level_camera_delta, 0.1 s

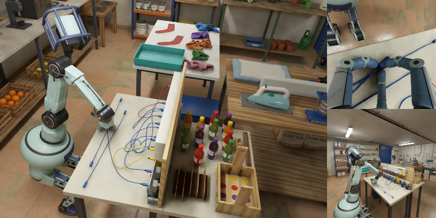R -272 1157 1329, -11 83 55, 77 -28 57, 20, tips 0 -17 132, 16 9 133, -15 10 132. Base. Camera 1165, 5 60 80, 100 -8 0

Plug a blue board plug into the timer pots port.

R500501500500500500492t500504501i496497500m503497501 B500500500
